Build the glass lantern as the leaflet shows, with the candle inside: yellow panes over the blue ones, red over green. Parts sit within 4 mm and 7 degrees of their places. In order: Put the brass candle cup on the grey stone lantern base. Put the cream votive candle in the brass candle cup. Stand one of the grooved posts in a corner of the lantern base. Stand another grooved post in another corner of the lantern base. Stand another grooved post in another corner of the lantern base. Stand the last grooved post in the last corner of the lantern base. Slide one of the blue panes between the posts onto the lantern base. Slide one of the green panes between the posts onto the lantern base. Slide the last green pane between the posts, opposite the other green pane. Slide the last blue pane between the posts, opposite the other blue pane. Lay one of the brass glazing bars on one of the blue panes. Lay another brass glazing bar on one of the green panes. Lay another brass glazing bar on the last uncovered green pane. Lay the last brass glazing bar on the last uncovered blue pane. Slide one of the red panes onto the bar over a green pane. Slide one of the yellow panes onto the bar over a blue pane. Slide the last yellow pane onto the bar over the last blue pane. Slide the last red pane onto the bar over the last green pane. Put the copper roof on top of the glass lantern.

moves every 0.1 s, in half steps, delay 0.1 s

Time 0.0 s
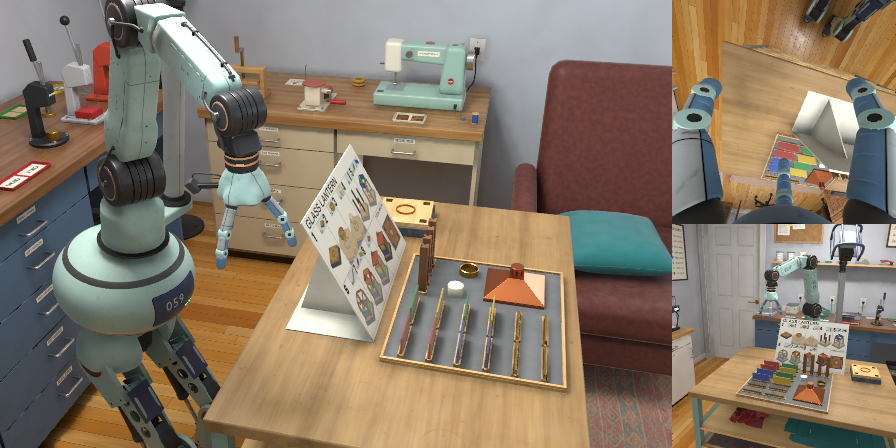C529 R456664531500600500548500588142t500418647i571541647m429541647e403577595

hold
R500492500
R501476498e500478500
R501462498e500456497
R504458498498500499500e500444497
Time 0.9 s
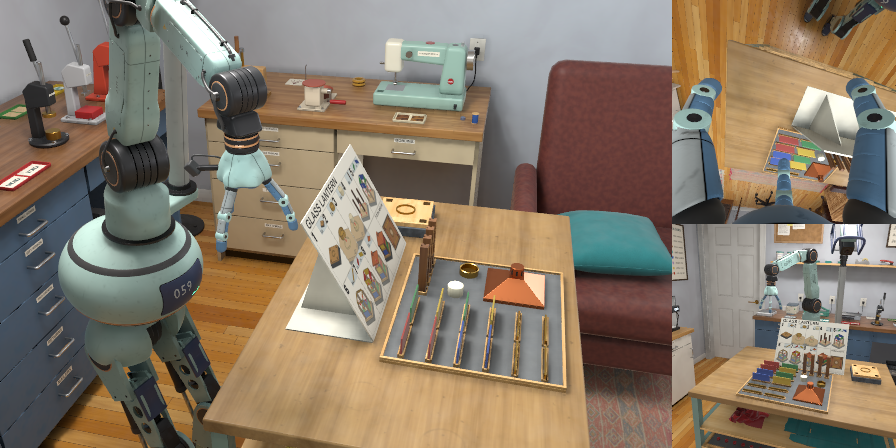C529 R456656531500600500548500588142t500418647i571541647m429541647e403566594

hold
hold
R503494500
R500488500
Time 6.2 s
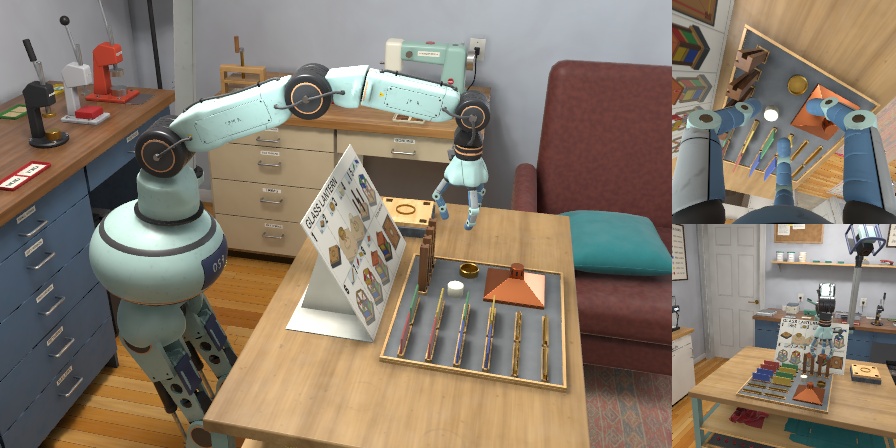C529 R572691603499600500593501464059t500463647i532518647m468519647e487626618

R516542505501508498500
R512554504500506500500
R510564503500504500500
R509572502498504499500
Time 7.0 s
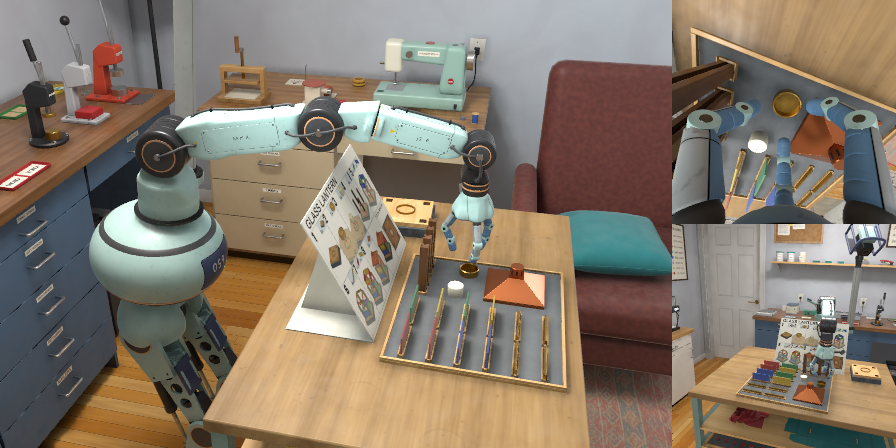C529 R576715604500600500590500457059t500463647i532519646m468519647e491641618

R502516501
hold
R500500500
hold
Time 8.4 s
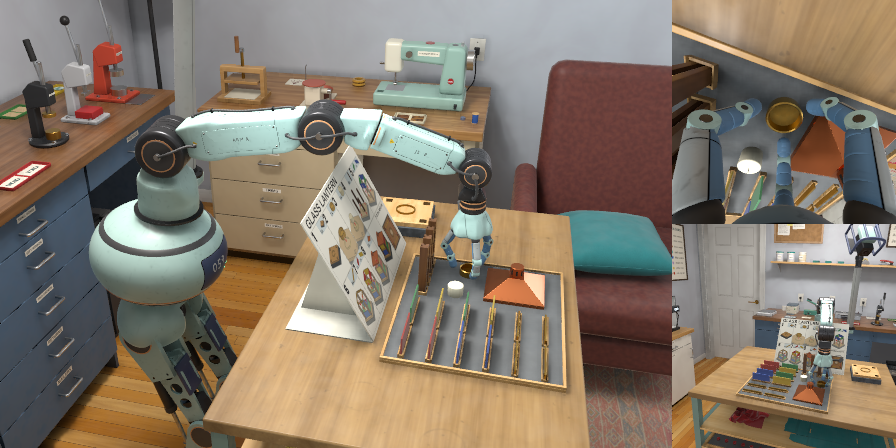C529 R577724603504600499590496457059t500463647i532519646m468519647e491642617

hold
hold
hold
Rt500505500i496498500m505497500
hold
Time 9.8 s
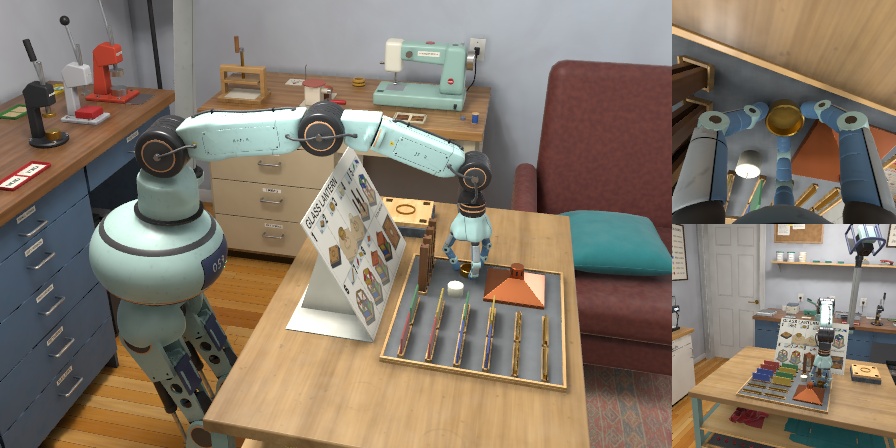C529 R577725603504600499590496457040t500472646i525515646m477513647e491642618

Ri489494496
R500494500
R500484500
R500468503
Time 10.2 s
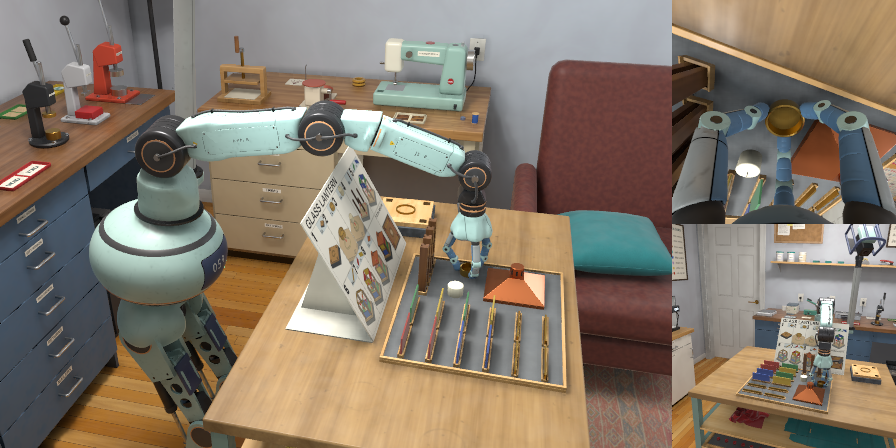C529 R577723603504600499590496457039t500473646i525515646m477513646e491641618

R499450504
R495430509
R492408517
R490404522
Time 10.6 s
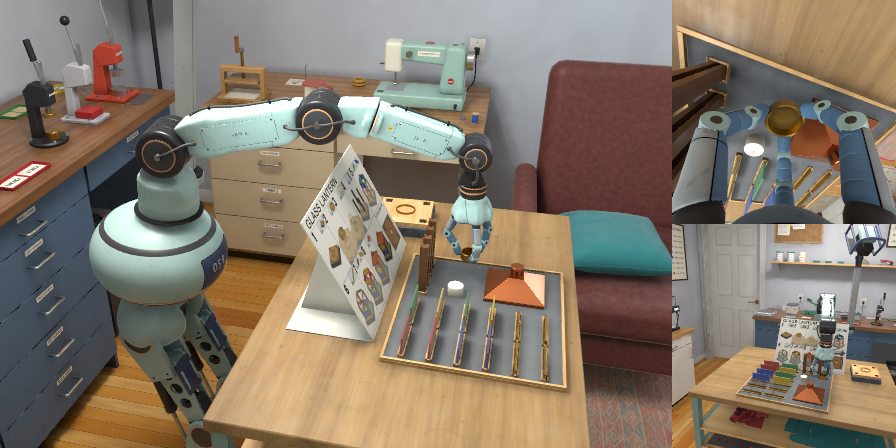C529 R576709605504600499590496457039t500473646i525515646m477513646e489631619

R488418524
R484444533
R476468552500500503500
R464494573
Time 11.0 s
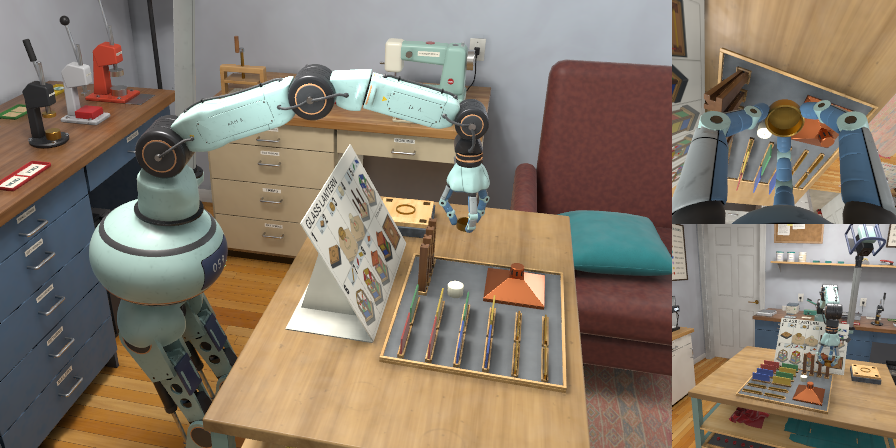C529 R572696613504600499590496457039t500473646i525515646m477513646e485619623

R454514594500500503500
R447524609
R446530614500500503500
R448532612
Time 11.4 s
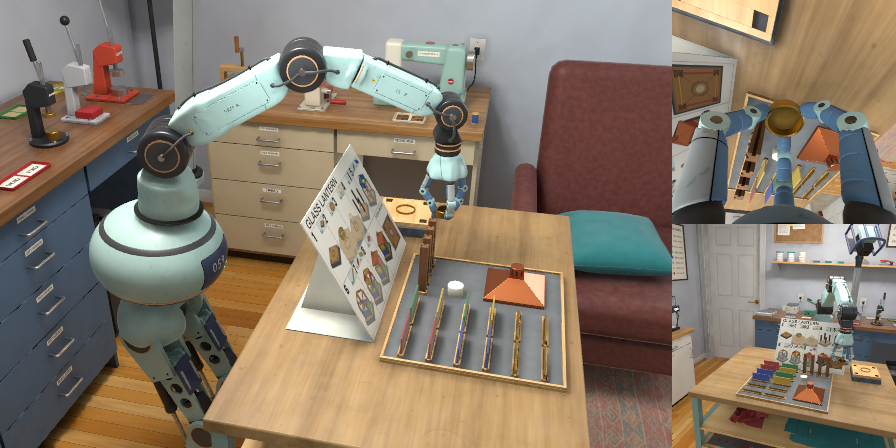C529 R562701636502600499590498457039t500473646i525515646m477513646e479607634

R448534612500500503500
R447534609
R450532606503500503500
R457528591
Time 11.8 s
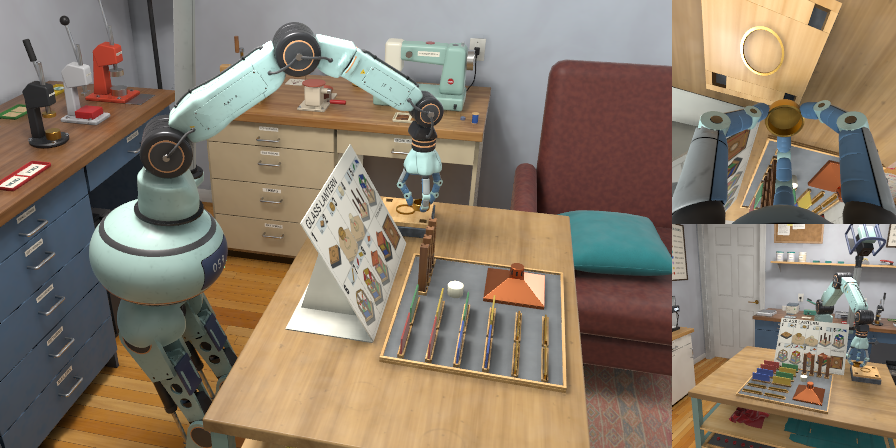C529 R551708659501600499590499457039t500473646i525515646m477513646e476604645

R468522564
R479516542
R490510522
R497506507500500503500
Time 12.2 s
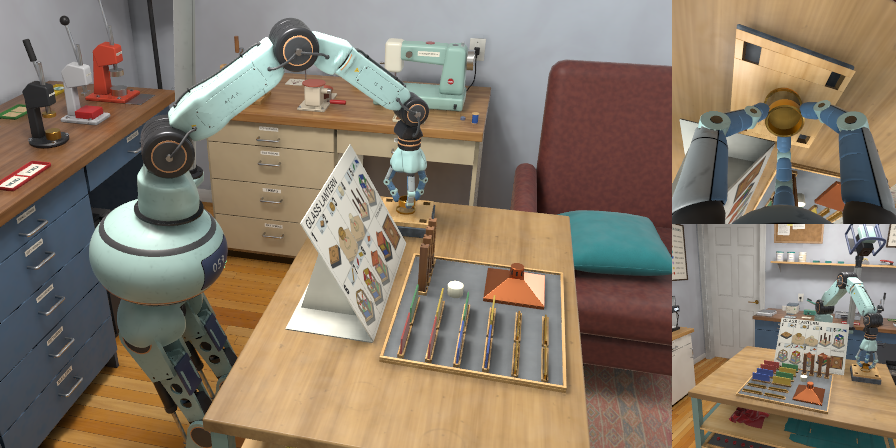C529 R546712670501600500590499457039t500473646i525515646m477513646e475603650

hold
R501500498500500500500
hold
hold
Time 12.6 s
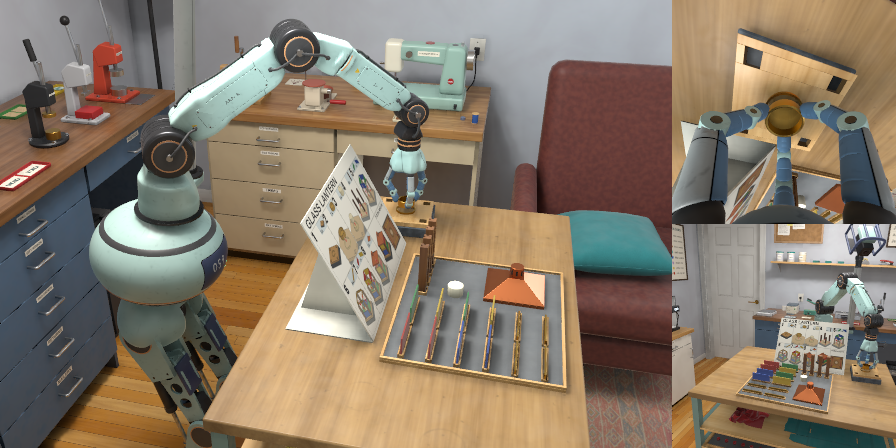C529 R546712670500600500590500457039t500473646i525515646m477513646e475604650

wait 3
R499506502
R499512502
R500514500
R500512500
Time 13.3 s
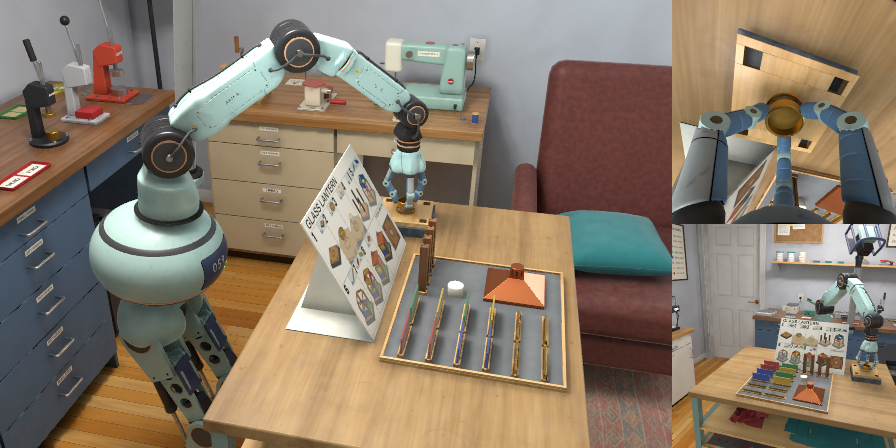C529 R545714670500600500590500457039t500473646i525515646m477513646e476605650

R500510500
R498510499
hold
hold
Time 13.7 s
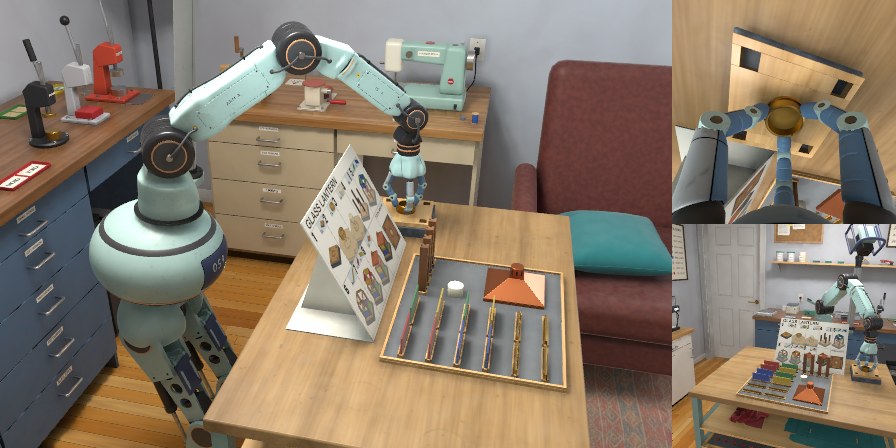C529 R545716670500600499590500457039t500473647i525515646m477513646e476605650

hold
Ri489493496m509493497
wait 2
Rt500505498i494497498m505497498
Rt500501500i500501500m501500500
R500504500t500498500i502501500m498501500
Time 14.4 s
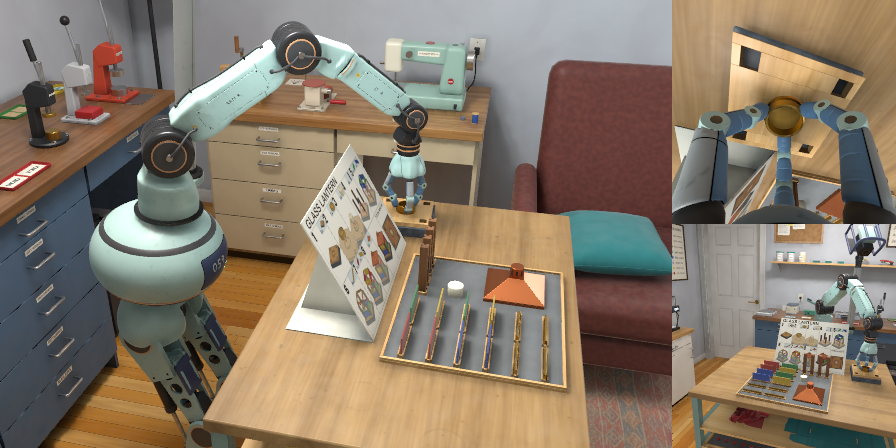C529 R545716670500600499590500457040t500472647i526514646m477514646e476605650

Rt500496500i503502500m496502500
Rt500492500i506504500m492504501
Rt500493500m490505501
Ri503502500m494503501
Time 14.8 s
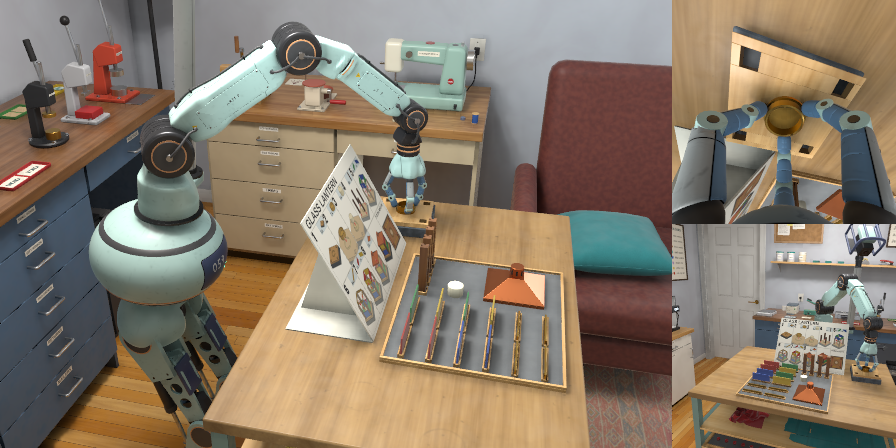C529 R545716670500600499590500457051t500466647i530517646m473516646e476606650

Rt500499500
Ri499500500
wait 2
R500488500
R501476498
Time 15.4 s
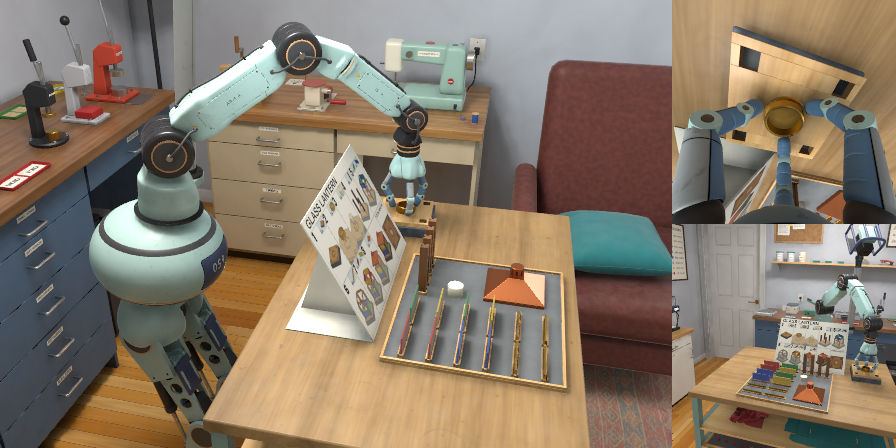C529 R545716670500600500590500457057t500464647i531518646m468518647e476605650

R509468492500504500500
R522468482500510500500
R542478464500518500500
R560492445500526500500
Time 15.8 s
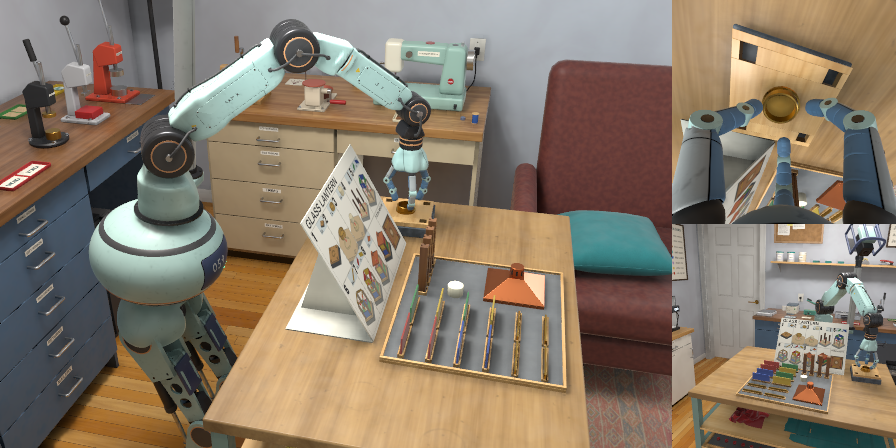C529 R549709667500600500588500452057t500464647i531518646m468518647e476605648

R573500425500534500500
R579504412500540500500
R576506400501544498500
R568510390501546498500
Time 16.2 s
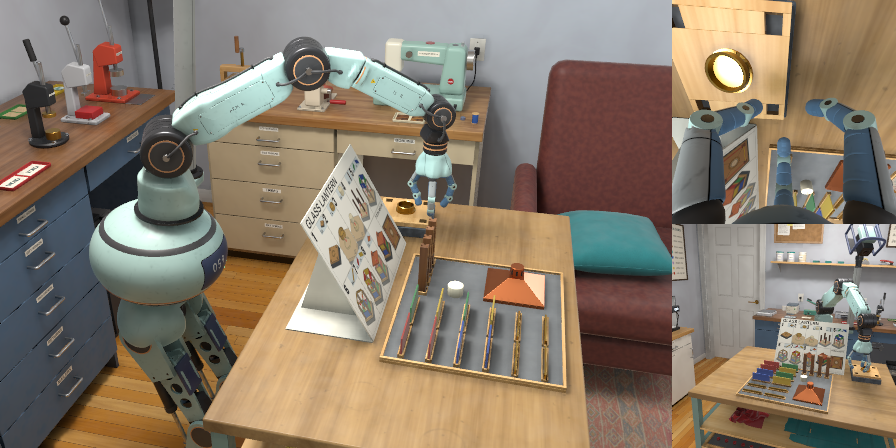C529 R564709650499600500572500430057t500464647i531518646m468518647e485619639

R552510385500548500500
R537510381498548499500
R521508378498548499500
R504508377498546499500
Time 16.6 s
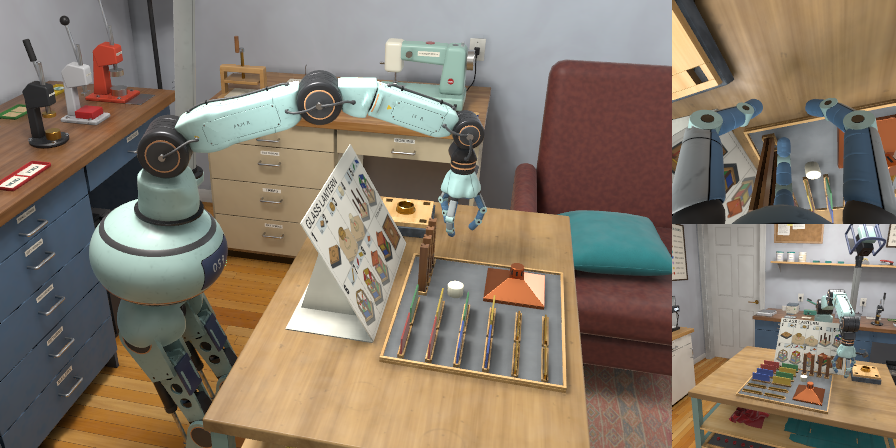C529 R575711625500600501542501409057t500464647i531518646m468518647e490632626

R489508377498546499500
R477508379498544499500
R468506387500540500500
R465506400500536500500
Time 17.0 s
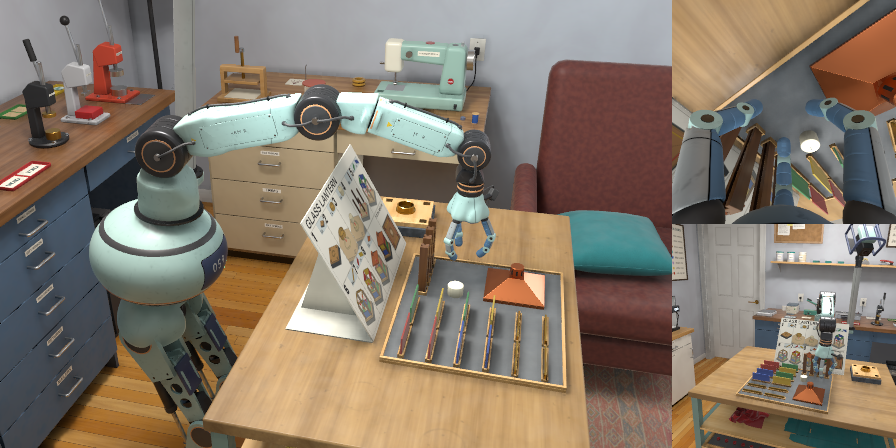C529 R572713598500600500510500400057t500464647i531518646m468518647e488631613

R471506422498528499500
R477506446500518500500
R487506469500510500500
R494506488
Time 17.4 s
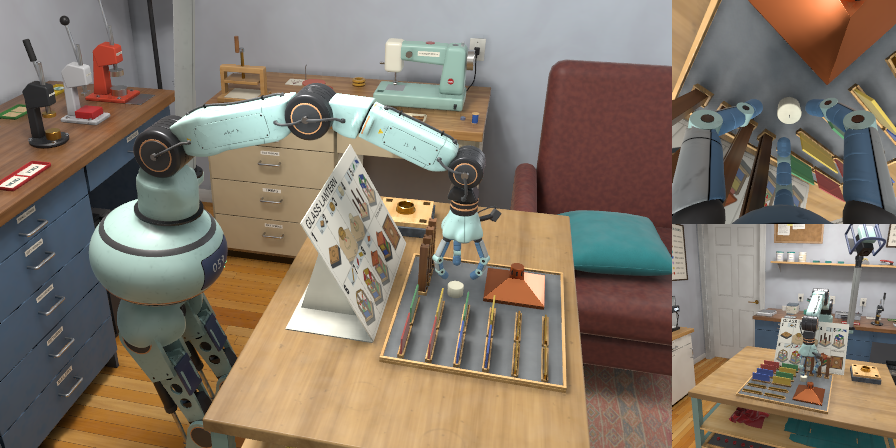C529 R566714583500600501491501400057t500464647i531518646m468518647e485628607

R500502497
hold
hold
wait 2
R500510500t500502499i498499499m503499499
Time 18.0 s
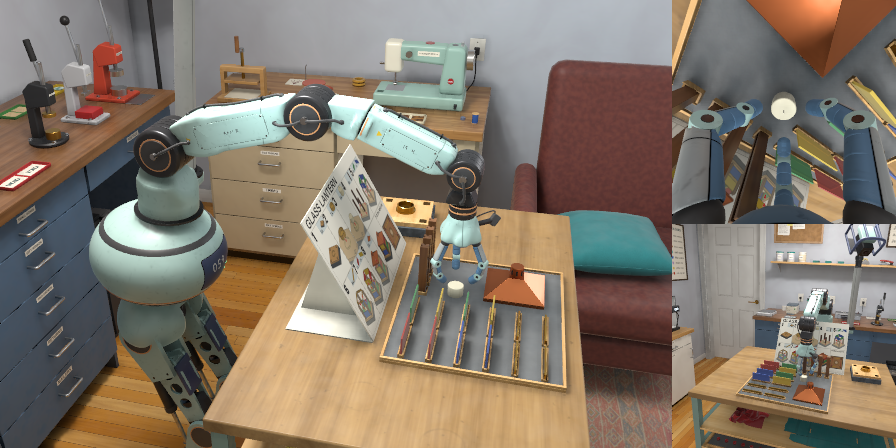C529 R565715582500600500491501400057t500464647i531518646m468518647e485629607

R500520500499502502500t500506498i494496498m507496498
R500526500t500502500i499499500m502499500
R500526500t500504499i496497499m505497499
R500526500t500499501i500500501m500500501
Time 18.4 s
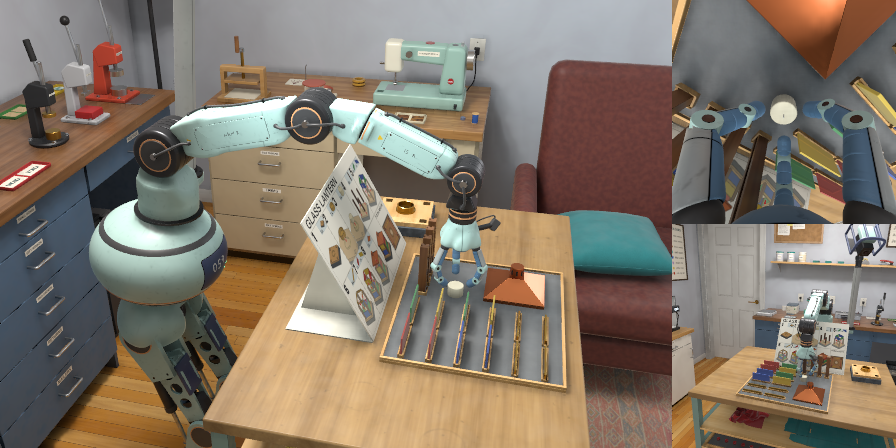C529 R565719582500600500490500401049t500467646i528516646m472516646e486631607

R500520500t500504499i495497499m505497499
R500510500t500500501i500500501m501499500
Rt500499501i501501501m498501501
Rt500498501
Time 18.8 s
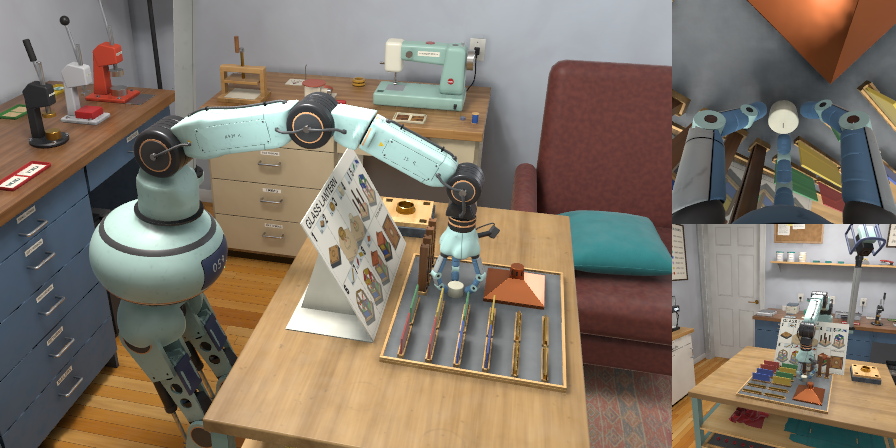C529 R565723582500600500490500401044t500469646i526515646m475514646e487633607

R500500500
Rt500505500i496498500m504497500
Rm505497500
Rt500505500
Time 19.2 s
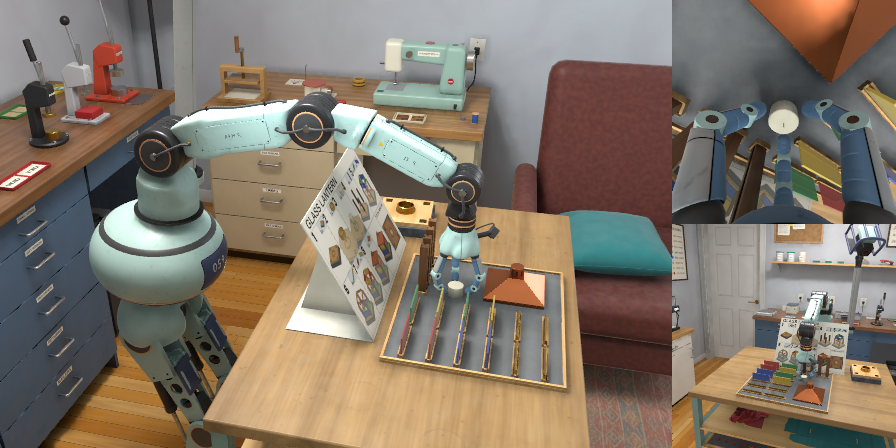C529 R565723582500600500490500401042t500471647i525515646m475514647e487633607

Rt500505500i496497500m505497500
Rt500505500i496498500m505497500
Rt500505500i496498500m505497500
Rt500501500i496498500m501500500
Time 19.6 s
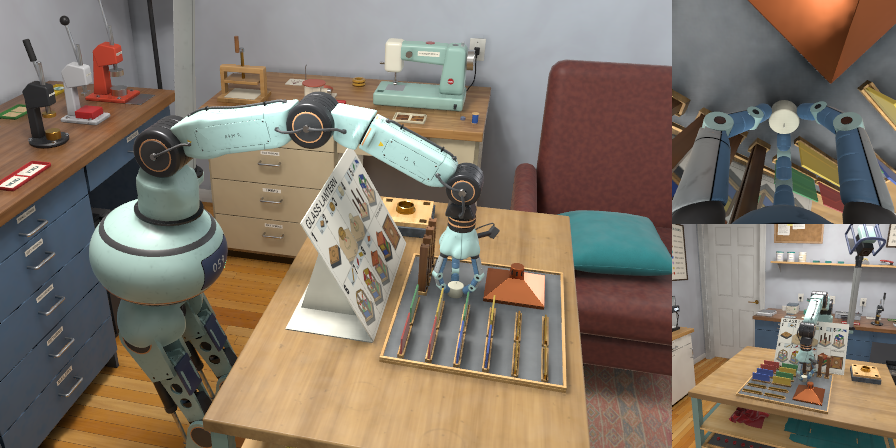C529 R565722582500600500490500401033t500476647i521513647m479512647e487633607

Rt500503499i497498499m504498498
Rt500506497i493496497m508495496
Rm509495496
Rt500505498i495497497m507496497
R500490500i495497498
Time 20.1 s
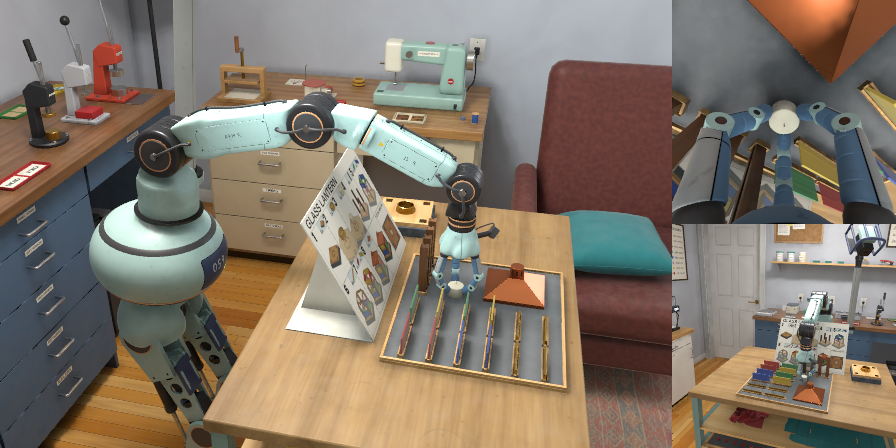C529 R565723582500600500490500401031t500477646i521512647m480512647e487633607

R500478500
R499464502m506496498
R497450503
R499426507
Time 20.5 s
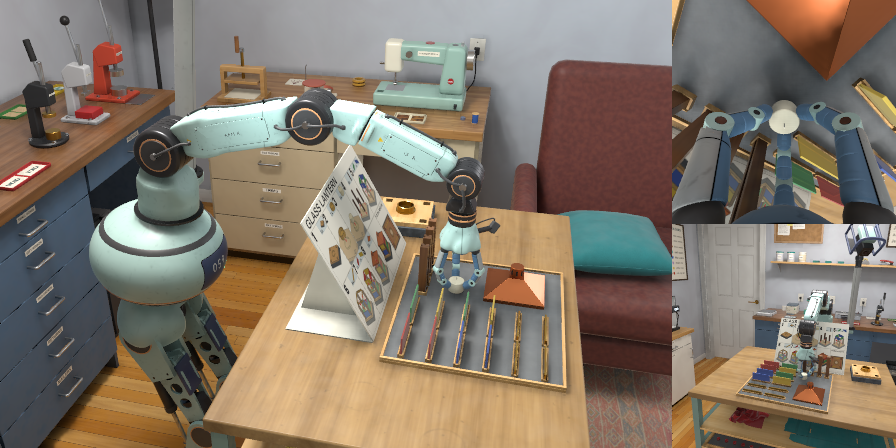C529 R565717582500600500490500401031t500477646i521512646m480512647e485628607

R499408514
R494406526
R490414541
R486432556
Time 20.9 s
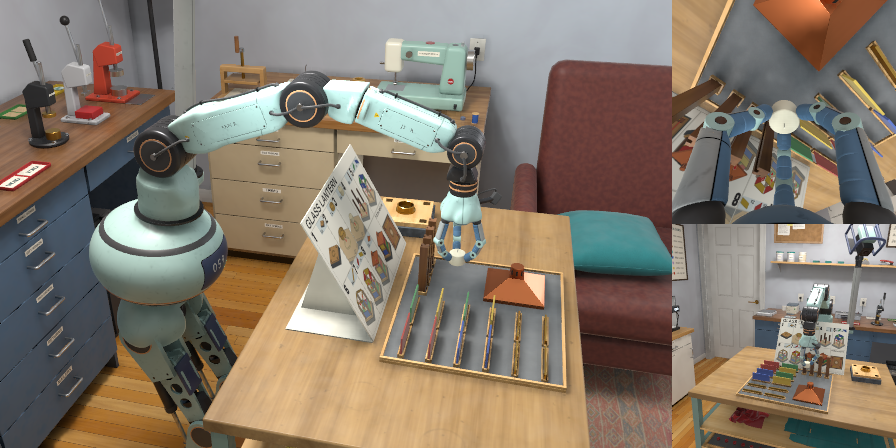C529 R564698587500600500490500401031t500477646i521512646m480512647e482617611

R486452566t500505498i494496497m507495497
R488468560
R488482550
R488494550i495497498m506496497
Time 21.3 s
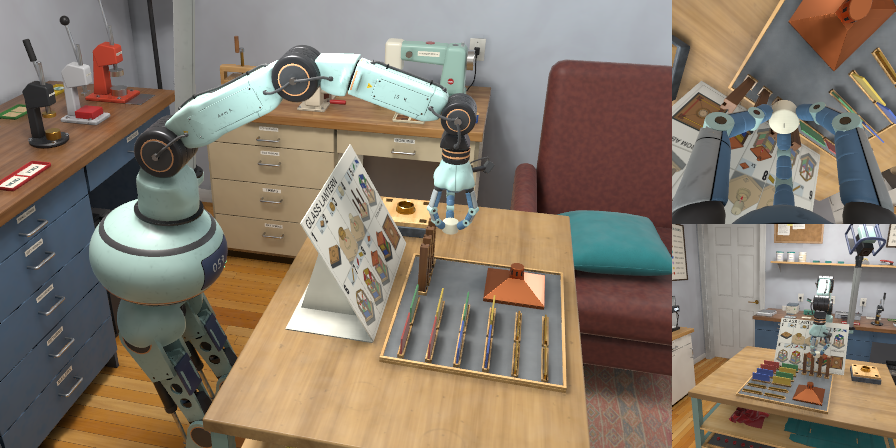C529 R562688599500600500490500401031t500476646i521512646m480511647e478608617

R486498561
R481500580
R478500598
R476510606
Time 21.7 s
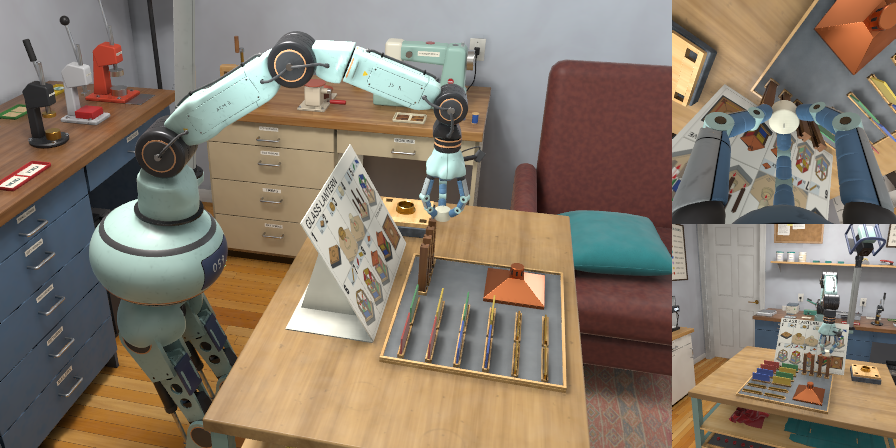C529 R558688614500600500490500401031t500476646i521512646m480511646e474601625

R475522611
R475532614
R475540614
R473544612i494497498m506495497
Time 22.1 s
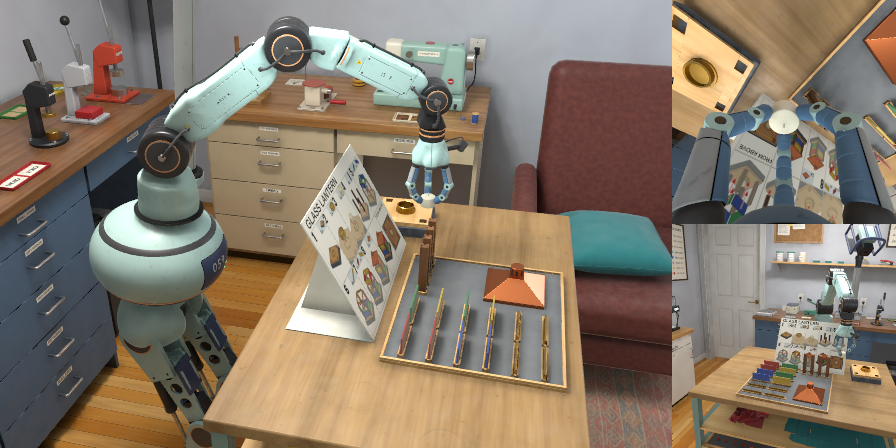C529 R553693638500600499490499401031t500477646i521512646m480511646e472598636

R474542608
R477540602i495497499m506496498
R478538593i495497498
R485534570
